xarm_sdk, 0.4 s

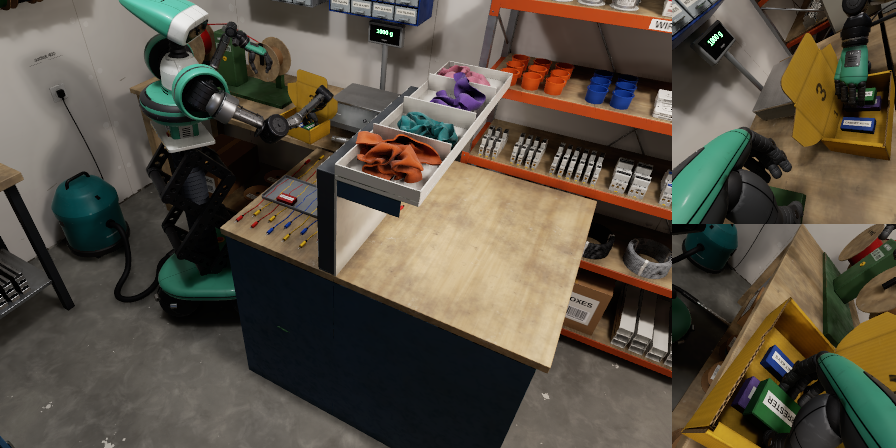R 547 -62 908, 18 5 -98, -32 95 -1, 41, tips 15 17 124, 21 74 125, 4 74 125, -13 73 122, -28 71 110. L 437 217 1100, 7 -2 -100, -91 41 -7, 35, tips 15 -22 124, 21 -71 126, 4 -72 125, -12 -72 121, -27 -74 109. Base. Camera -411 -1876 1982, 40 66 -63, 86 -51 1
right.set_servo_cartesian([546.9, -61.9, 908.0, -179.4, 10.5, -161.3])
right.set_gripper_position(367)
right.move_thumb(15.0, 17.3, 124.5)
right.move_index(20.8, 73.7, 125.2)
right.move_middle(4.0, 73.6, 125.3)
right.move_ring(-12.9, 72.7, 121.8)
right.move_little(-27.7, 71.2, 109.6)
left.set_servo_cartesian([437.3, 216.9, 1100.0, -176.0, 0.3, -114.0])
left.set_gripper_position(306)
left.move_thumb(14.9, -22.0, 124.0)
left.move_index(20.7, -71.4, 125.7)
left.move_middle(4.0, -71.5, 125.1)
left.move_ring(-12.4, -72.4, 121.4)
left.move_little(-27.5, -73.8, 109.2)
base.move(0.0, 0.0, 0.0)

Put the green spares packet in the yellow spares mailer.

right.set_servo_cartesian([546.9, -61.9, 908.1, -179.5, 10.5, -161.3])
right.set_gripper_position(401)
right.move_thumb(15.2, 14.9, 124.7)
right.move_index(20.8, 75.0, 125.4)
right.move_middle(4.0, 75.1, 125.2)
right.move_ring(-12.7, 73.7, 121.7)
right.move_little(-27.7, 73.7, 109.6)
left.set_gripper_position(309)
left.move_thumb(14.7, -22.0, 124.0)
left.move_middle(4.1, -70.7, 125.1)
left.move_ring(-12.4, -71.6, 122.0)
left.move_little(-27.8, -73.2, 109.1)
base.move(-0.2, -0.1, 0.0)
